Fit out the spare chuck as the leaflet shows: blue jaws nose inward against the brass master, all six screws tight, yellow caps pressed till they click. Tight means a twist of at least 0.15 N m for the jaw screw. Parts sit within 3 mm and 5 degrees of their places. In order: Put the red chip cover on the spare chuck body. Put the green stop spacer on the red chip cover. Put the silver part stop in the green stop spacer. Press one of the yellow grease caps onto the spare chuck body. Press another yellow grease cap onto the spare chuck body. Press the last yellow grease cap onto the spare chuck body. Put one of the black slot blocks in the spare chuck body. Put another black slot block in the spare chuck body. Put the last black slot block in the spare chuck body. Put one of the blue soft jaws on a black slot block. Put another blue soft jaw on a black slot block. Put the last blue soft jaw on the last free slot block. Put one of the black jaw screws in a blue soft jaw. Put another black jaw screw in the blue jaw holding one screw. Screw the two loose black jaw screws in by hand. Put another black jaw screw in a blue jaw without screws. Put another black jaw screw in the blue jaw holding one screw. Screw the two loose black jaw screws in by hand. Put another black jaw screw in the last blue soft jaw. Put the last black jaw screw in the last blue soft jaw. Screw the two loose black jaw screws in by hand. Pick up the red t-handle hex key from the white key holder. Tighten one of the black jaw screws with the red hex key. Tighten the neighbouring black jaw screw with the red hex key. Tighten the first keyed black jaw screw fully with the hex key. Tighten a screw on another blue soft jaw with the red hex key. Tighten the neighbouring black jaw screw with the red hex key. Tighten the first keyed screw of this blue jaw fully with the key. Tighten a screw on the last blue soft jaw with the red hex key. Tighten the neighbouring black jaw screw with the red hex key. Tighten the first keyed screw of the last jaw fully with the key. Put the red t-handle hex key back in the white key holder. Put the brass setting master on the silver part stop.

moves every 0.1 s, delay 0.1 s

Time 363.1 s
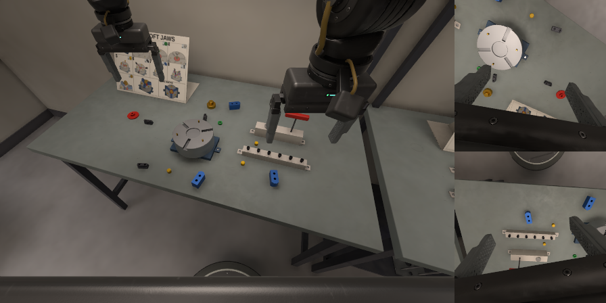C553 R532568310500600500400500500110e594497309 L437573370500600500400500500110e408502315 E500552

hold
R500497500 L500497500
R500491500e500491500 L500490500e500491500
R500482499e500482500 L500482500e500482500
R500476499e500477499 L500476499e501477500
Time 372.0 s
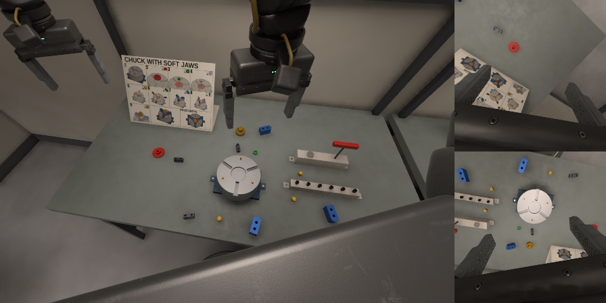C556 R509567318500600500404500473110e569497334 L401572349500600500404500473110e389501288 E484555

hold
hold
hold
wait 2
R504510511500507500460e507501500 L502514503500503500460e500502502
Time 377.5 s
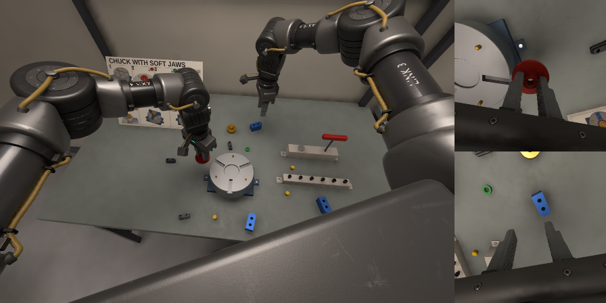C556 R533638397500600500490500600042e567543351 L480645343500600501422499563021e434551314 E483556

L552500477e542501497
L539506482500501499500e531507498
L523511489500501499500
L509508495
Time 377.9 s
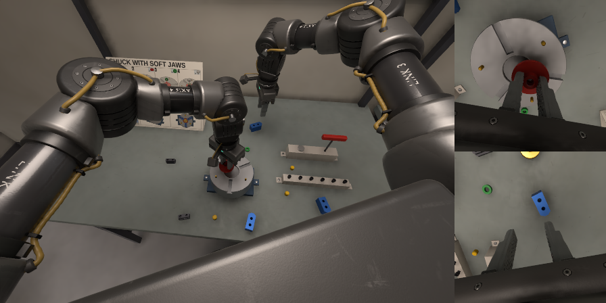C556 R533638397500600500490500600042e566543352 L499646335500600501424499565021e448553313 E483556

L502502499
L500500500
hold
hold
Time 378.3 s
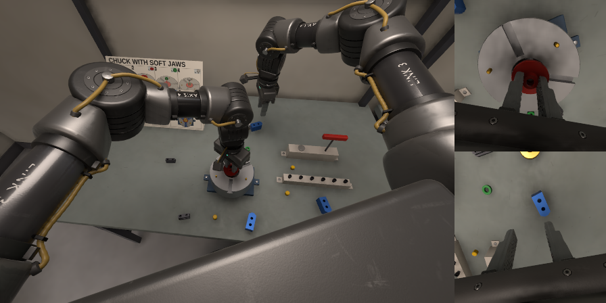C556 R533637397500600500490500600042e567542351 L501647334500600501424500565021e449554313 E483556

hold
L501506501
L502513502
L502514501
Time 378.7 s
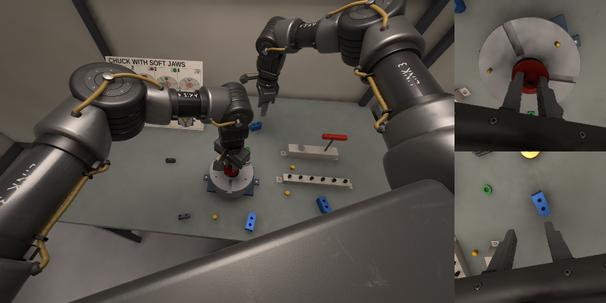C556 R533637397500600500490500600042e567542352 L501649334500600501424500565021e450556312 E483556

L501510500
L500505499
hold
hold
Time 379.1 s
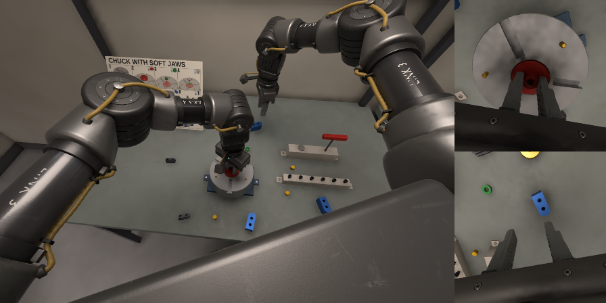C556 R533637397500600500490500600042e566542352 L501652334500600501424500565021e450558312 E483556

hold
R495509490 L500501500500500500515
R489519479
R483530469
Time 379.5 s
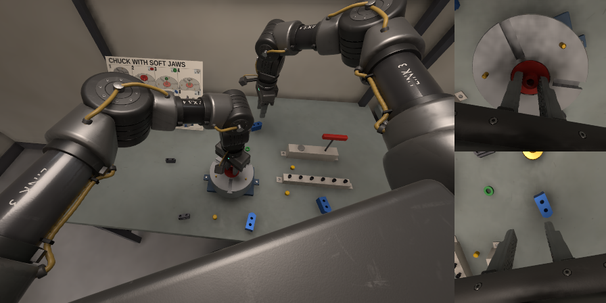C556 R531641392500600500490500600042e568544352 L501653334500600501424500565035e450558312 E483556

R480535463
R479537460
R481535462
R486531472
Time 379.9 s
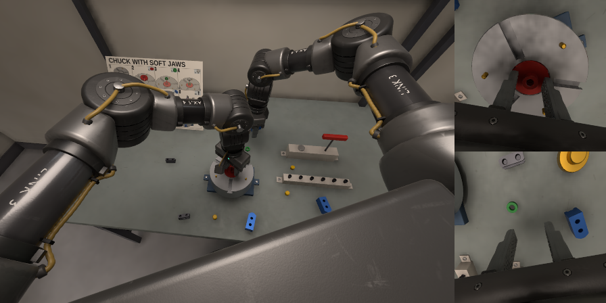C556 R522656377501600500490500600042e567554352 L501653334500600501424500565036e450558312 E483556

R491525483 L499498499
R496514493 L495487495500501500500
L489476489500503500500
L475478475500507501500
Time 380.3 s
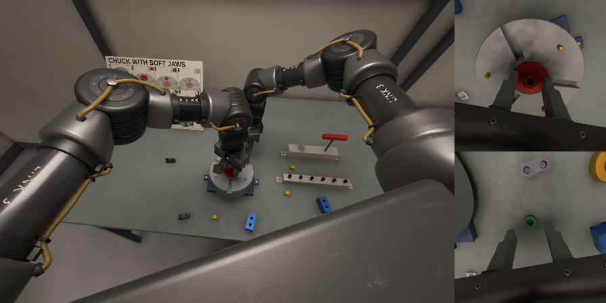C556 R520663372500600500490500600042e565559351 L499647332500600501426500567036e446554313 E483556

L462486460499510500500e454487505
L455491452499512500500e450489502
R499500500 L454492451499513500500e455483499
L454492451499513500500e462479496
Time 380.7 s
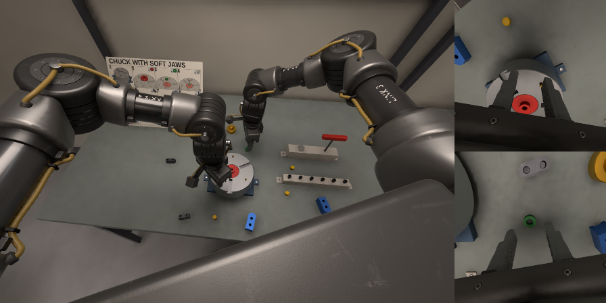C556 R520664372500600500490500600042e566559352 L482643314500600501438499578036e428549314 E483556

L454491451499512501500e464482495
L455491452499512501500e465489494
L457491454499512500500e467492493
L464494462499510500500
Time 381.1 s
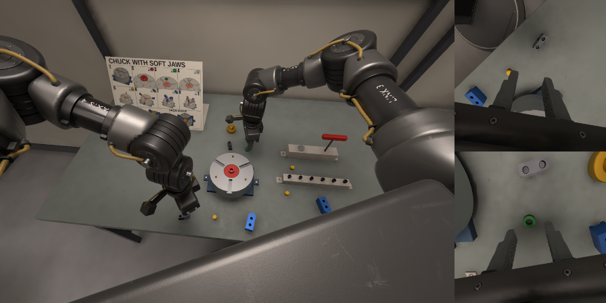C556 R520664372500600500490500600042e565559352 L463639294500600501452499588036e412543311 E483556

L474496472499507501500
L487498486
R501500500 L496499496499501501500
hold
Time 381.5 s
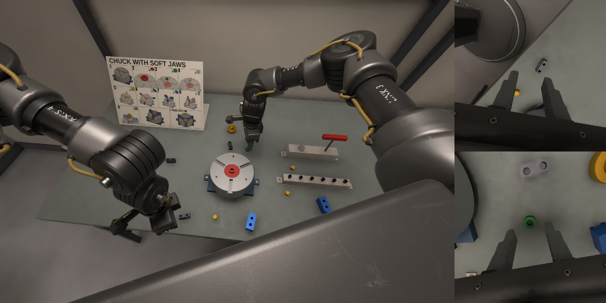C556 R520664372500600500490500600042e565559352 L456638287500600500458500591036e408542310 E483556

hold
R499510499
R499519499501500501500
R500522499
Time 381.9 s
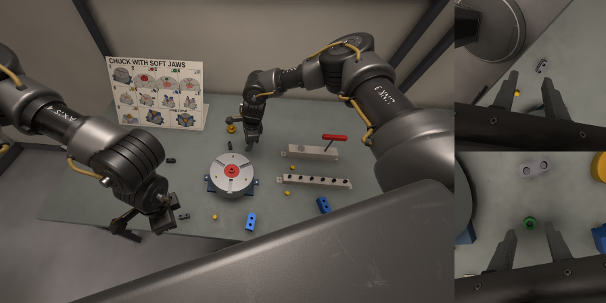C556 R520668372500600500490500600042e565562351 L456638287500600500458500591036e408542310 E483556

R500518500 L501500500
R500511500
hold
hold
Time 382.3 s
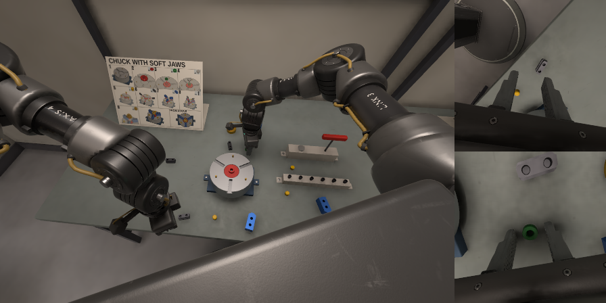C556 R520673372499600501490499600042e564565351 L456638287499600500458500591036e408542310 E483556

R500500499500500500460
R500500500500500500460
R500500500500500500460
hold
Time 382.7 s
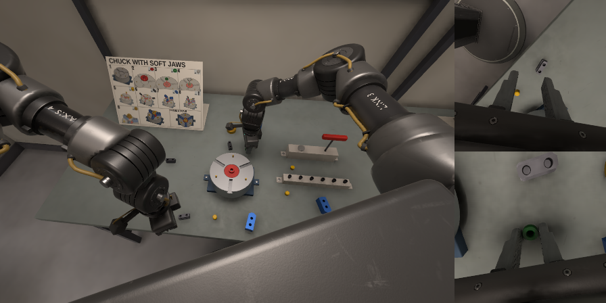C556 R520673372499600501490499600021e564565351 L456638287499600500458500591036e408542310 E483556

hold
hold
R500497499
R499487497
R497475494
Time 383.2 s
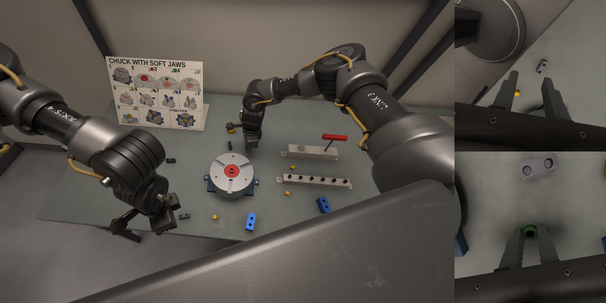C556 R520671371500600501490499600021e565564351 L456638287499600500458500591036e408542310 E483556

R494463486
R490456477
R486456470
R483461465
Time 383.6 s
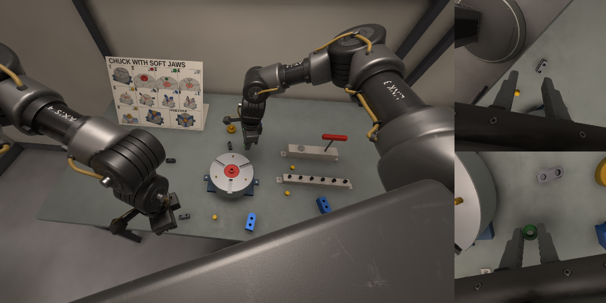C556 R516654363499600501490499600021e567553352 L456638287499600500458500591036e408542310 E483556

R480471459e487480501 Le500500500
R478480454
R476487452
R476492454
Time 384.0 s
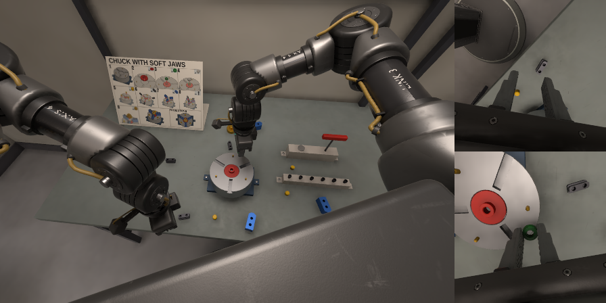C556 R507644344499600501490499600021e560547352 L456638287499600500458500591036e408542310 E483556

R483501466
R490507479
R495507491
hold
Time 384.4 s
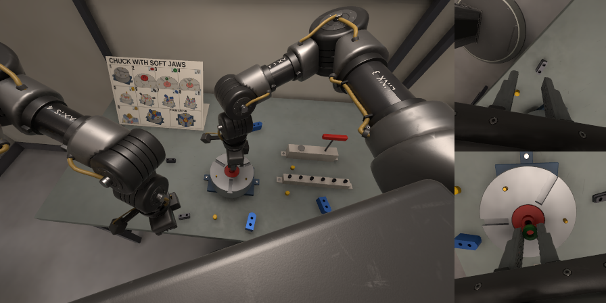C556 R502645334500600501490499600021e553549352 L457638287499600500458500591036e408542310 E483556

R500500499
hold
R500500500
R499506500
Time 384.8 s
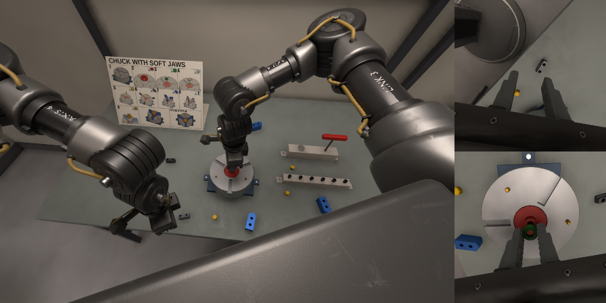C556 R501645334500600501490499600021e553549352 L457638287499600500458500591036e408542310 E483556

R499512500499500500500
R500513499
R500509500
R500504500
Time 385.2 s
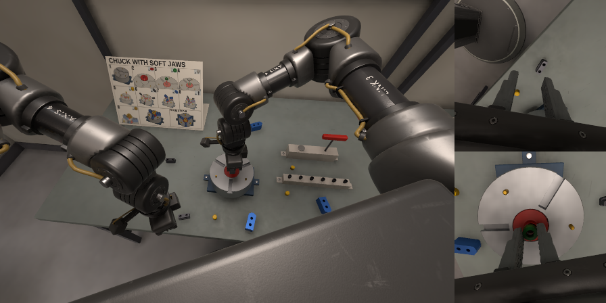C556 R501650334499600500490500600021e552553352 L456638287499600500458500591036e408542310 E483556

hold
R500500499
hold
R500500500500500500515
hold
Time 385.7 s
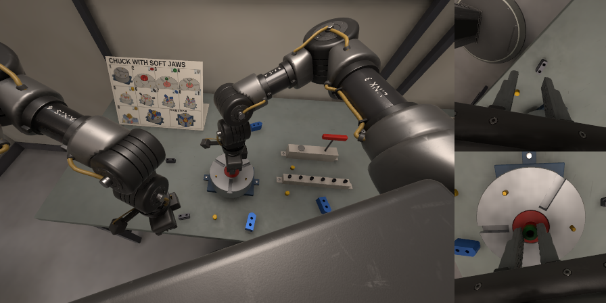C556 R501650334499600500490500600021e552553352 L456638287499600500458500591036e408542310 E483556

hold
hold
R501498500500501500512
R505490502500506500500
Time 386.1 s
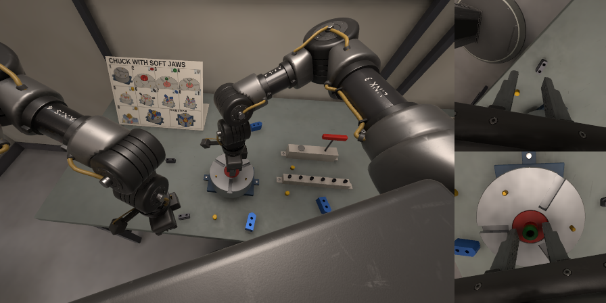C556 R501650334499600500491500600048e552553352 L457638287499600500458500591036e408542310 E483556

R512482505500514500500
R526486511500528500500
R538495515500542500500e542496499
R546502518500550500500e548500497
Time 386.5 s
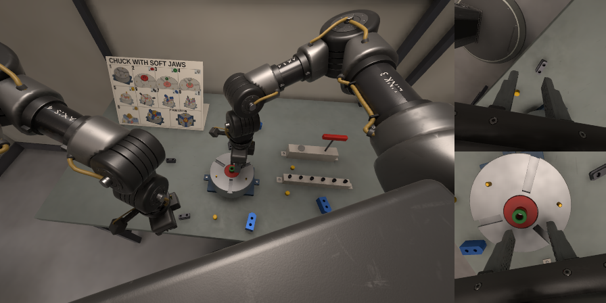C556 R511645338500600500529500596048e565550352 L457638287500600500458500591036e408542310 E483556

R547503519500551500500
R547503519500551499500
R545501519500551499500
R545501518500551500500
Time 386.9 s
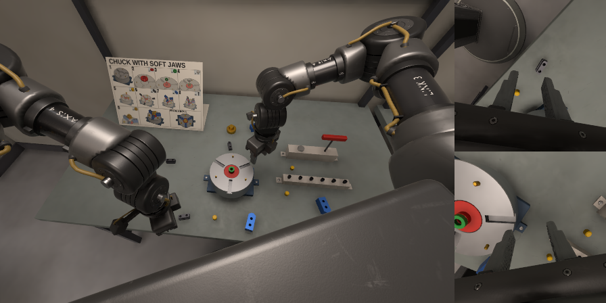C556 R531647346500600500587500549048e585552348 L456638287499600500458500591036e408542310 E483556

R545501518500551500500
R546502519500552500500e540500483
R546503519500551500500e537499482
R545502519500550499500
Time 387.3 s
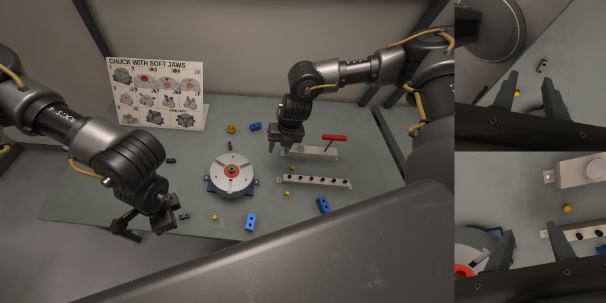C556 R550647354500600500597500476048e603552341 L456638287499600500458500591036e408542310 E483556

R545501518500550499500
R544501518501550500500
R541503517501546500500
R532507513500535500500
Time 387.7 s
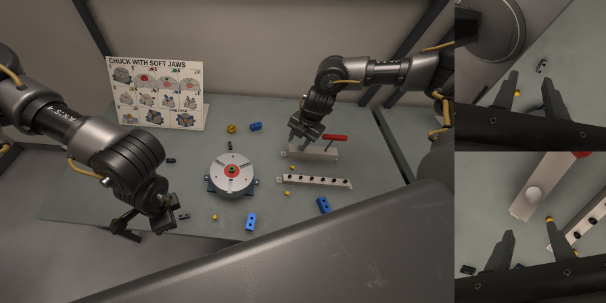C556 R569648362500600500557500417048e615553333 L456638287499600500458500591036e408542310 E483556

R520511508500522499500
R509508504500511499500
hold
hold
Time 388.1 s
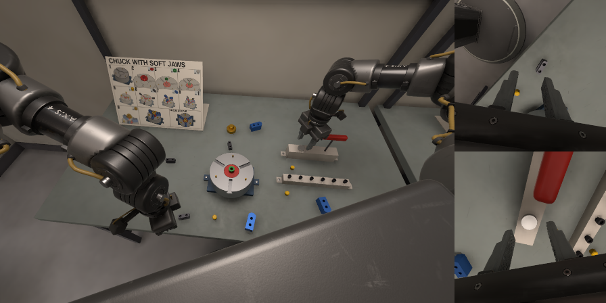C556 R575651364500600500538499407048e617555331 L456638287499600500458500591036e408542310 E483556

hold
hold
hold
R500511501
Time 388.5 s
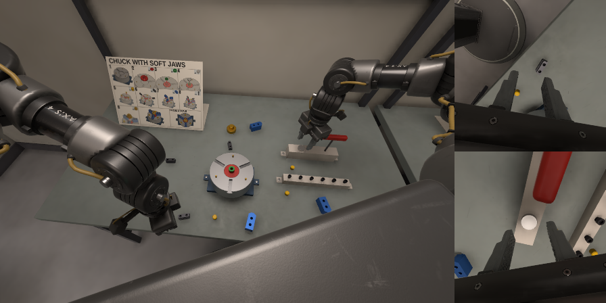C556 R574651364500600500538500407048e617555331 L456638287499600500458500591036e408542310 E483556

R500521501501500501500e497507502
R500523501
R500518501500500500460
R500510500500500500460
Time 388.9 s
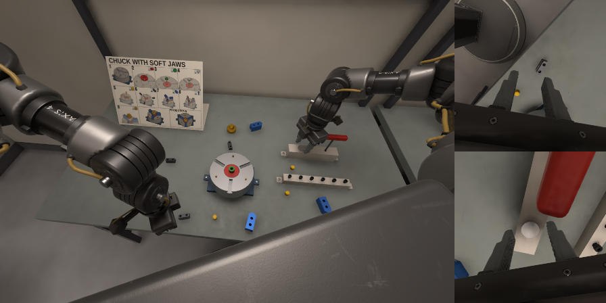C556 R575659365500600500538500407048e615558332 L456638287499600500458500591036e408542310 E483556

R499503499500500500460
R499500499500500500467
hold
R500499500
R500497500
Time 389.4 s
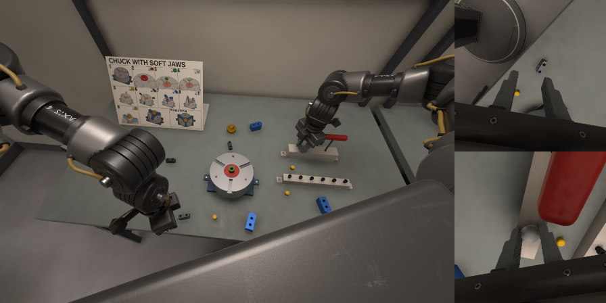C556 R574660364500600500538500407026e615559332 L456638287499600500458500591036e408542310 E483556

R499485500
R495474498
R478473490
R458478482
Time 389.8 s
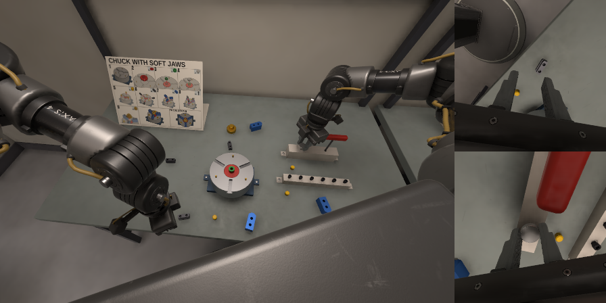C556 R573653364500600500538500407026e615555332 L456638287499600500458500591036e408542310 E483556

R447483479
R444487478e467494522
R445489477e461492523
R445489477e454487524
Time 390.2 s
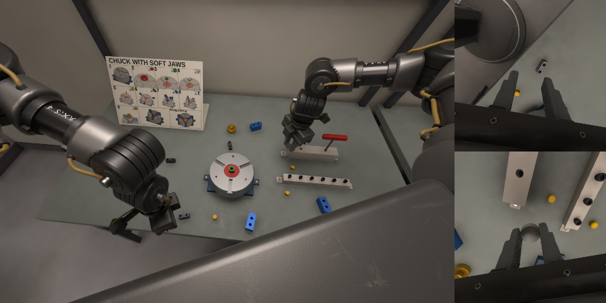C556 R551646355500600500538500407026e602552341 L457637287499600500458500591036e408541310 E483556

R444488476e450487523
R445489476e447486519 Le500501500
R444488477e443483517
R446488478e441486512
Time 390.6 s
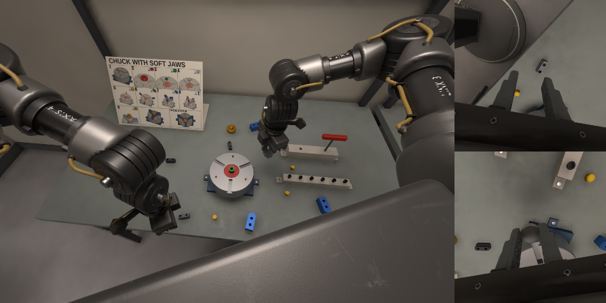C556 R527642345500600500538500407026e579547350 L456638287499600500458500591036e408542310 E483556

R446489477e442491508
R449490478
R461496484
R476505490
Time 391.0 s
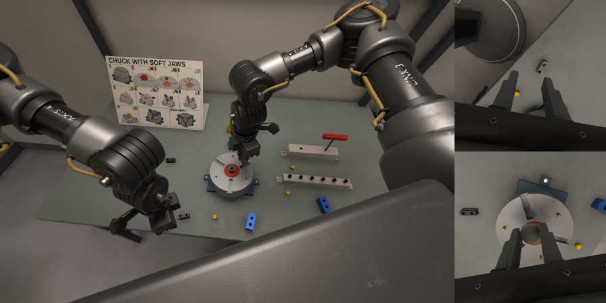C556 R506637336500600500538500408026e557544352 L457637287499600500458500591036e408541310 E483556

R489506495
hold
hold
hold
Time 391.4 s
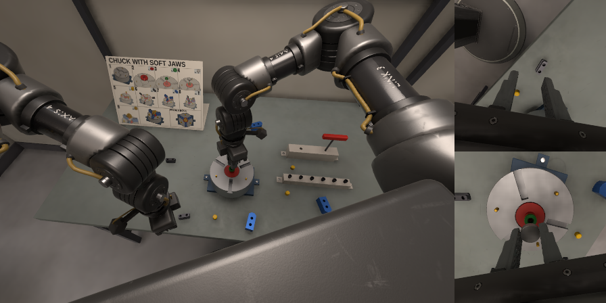C556 R501639334500600500538500407026e553545352 L456637287499600500458500591036e408542310 E483556

R501506499501500500500
R501513499
R501516500
R501514500
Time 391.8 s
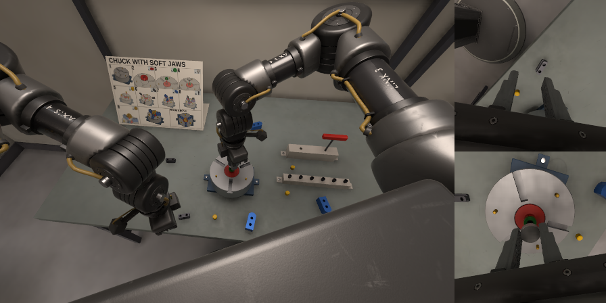C556 R502642334500600501538501407026e553549352 L457637287499600500458500591036e408542310 E483556

R501513500
R500512499
R500507500
hold
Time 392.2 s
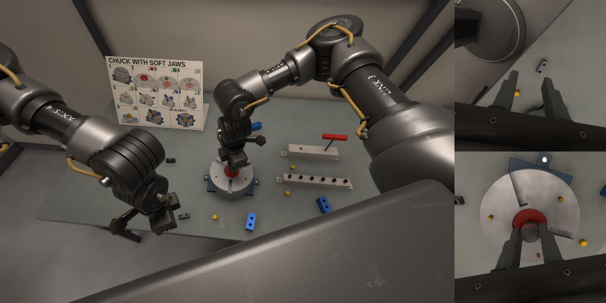C556 R502648334500600501538501407026e553553352 L456637287499600500458500591036e408542310 E483556

hold
R500500500500500500516
hold
hold
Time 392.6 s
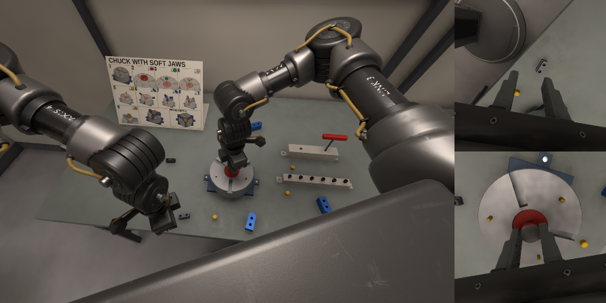C556 R502648334500600501538501407027e553553352 L456637287499600500458500591036e408542310 E483556

hold
R501498500500499500494 L502502501
R505489501500498500500 L511508504
R513480503500496500500 L523517508
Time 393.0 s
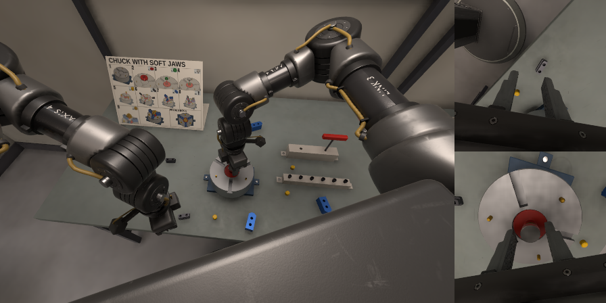C556 R502647334500600501539501408038e554551352 L457638287499600500458500591036e410543311 E483556

R531483508500490500500e533481500 L536525512
R549491514500484500500 L545531515
R558495516500481500500 L548533516
R559496516500480500500 L546532516
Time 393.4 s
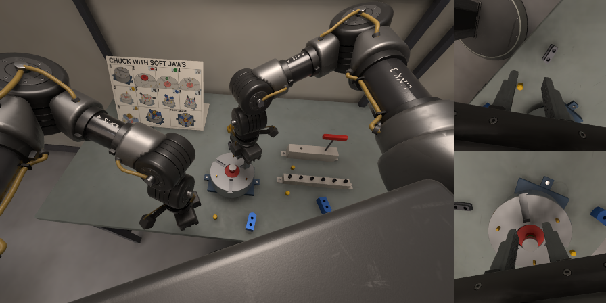C556 R517641338500600501554501416036e573546351 L473650293499600499458500591036e426555314 E483556

R557496516500480499500 L533529511e531524499
R556496516500481499500 L519524506e520518498
R555495515500481500500 L507513503
R557495515500480500500 L501505501
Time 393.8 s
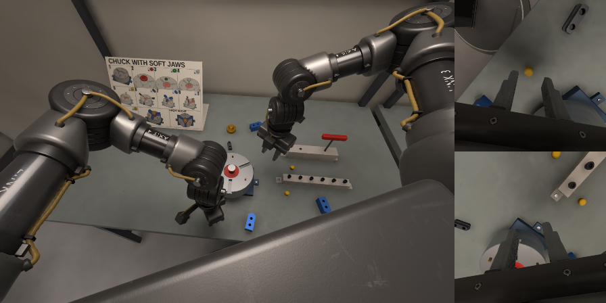C556 R541640345500600501576501435036e599544342 L485661297499600499458500591036e435564313 E483556

R556496515500481499500e549494472
R553497515500482499500
R541497512500485500500 L500499500
R529497509500490500500
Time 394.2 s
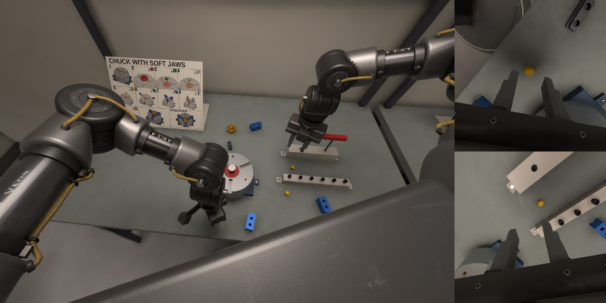C556 R564638351499600500590501457036e617543331 L485662297499600500458500591036e434564313 E483556

R515498505500495499500
hold
hold
R499500500501500500500
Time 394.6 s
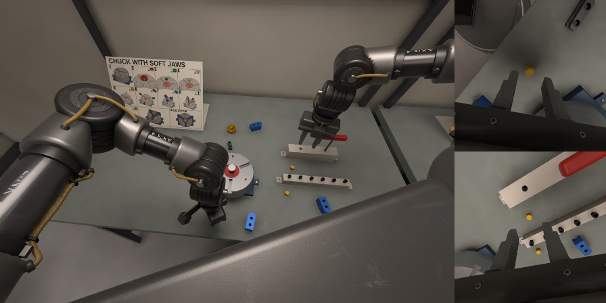C556 R570638353500600500593500464036e619543329 L485661297499600500458500591036e435564313 E483556

hold
hold
L501512499
L502523500501500499500
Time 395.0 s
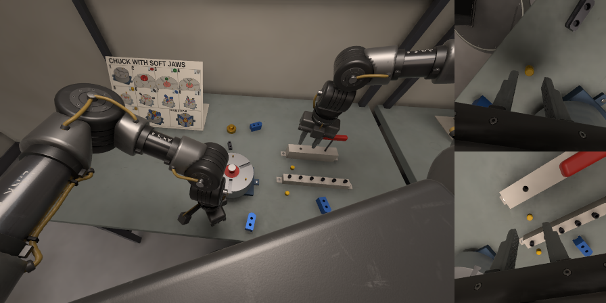C556 R570638353500600501593501464036e619543329 L485662297499600500458500591036e435565313 E483556

L502525500e498526495
L501519500e495524495
L500511499e496517496
hold
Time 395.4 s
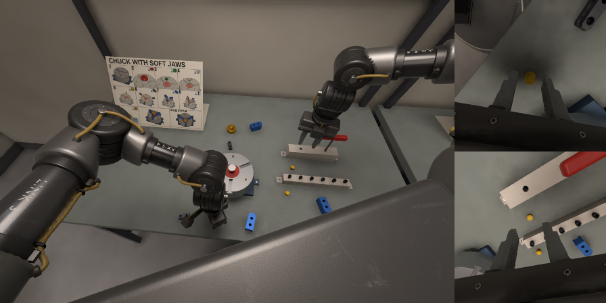C556 R570638353500600501593501464036e620543329 L486671297500600500458500591036e434574311 E483556

L500500500500500500500
L500500500500500500464
hold
hold
